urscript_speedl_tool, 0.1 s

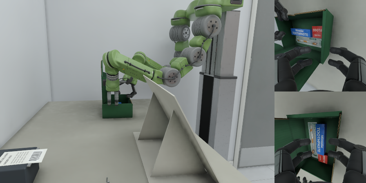R -87 277 1239, -40 92 -6, 91 40 13, 41, tips 18 -30 131, 18 28 130, -18 28 130, -18 -30 131. L -129 261 1054, -6 89 46, 13 46 -88, 44, tips 18 30 130, 18 -30 130, -18 -29 130, -18 29 131. Base. Camera 364, 0 20 98, 100 -1 0

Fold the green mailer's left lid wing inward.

speedl(in_tool([0.000, 0.000, 0.000, 0.00, 0.00, 0.00]), a=5) # right
rq_move(155) # right
set_thumb([0.000, 0.000, 0.000]) # right
set_index([0.000, 0.010, 0.006]) # right
set_middle([0.000, 0.000, 0.000]) # right
set_ring([0.000, 0.000, 0.000]) # right
speedl(in_tool([-0.087, -0.063, 0.033, 0.00, 0.00, 0.00]), a=5) # left
rq_move(166) # left
set_thumb([0.000, 0.000, 0.000]) # left
set_index([0.000, 0.000, 0.000]) # left
set_middle([0.000, 0.000, 0.000]) # left
set_ring([0.000, 0.000, 0.000]) # left
set_base([0.000, 0.000, 0.00])
